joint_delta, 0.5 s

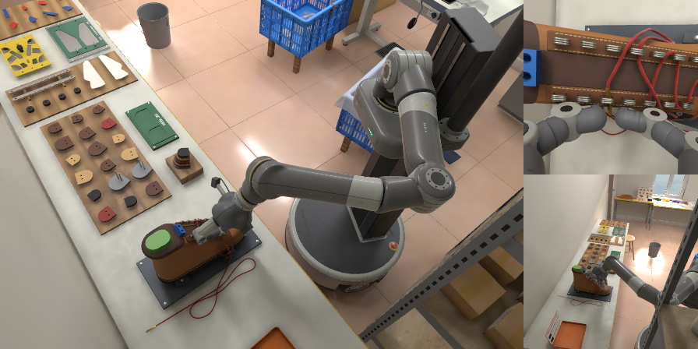R joints -81 96 -94 99 -49 -74 -26, 705 312 167, 57 6 -82, -73 -42 -54, 7, tips 0 -16 157, 30 124 157, 0 14 160, -30 124 157. Torso joints 865. Base. Camera 701 771 1128, -16 -55 -82, -98 21 5

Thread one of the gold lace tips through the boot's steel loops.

R507503504490503504497499t500501500i500500500m500498500r500500500 B500500500
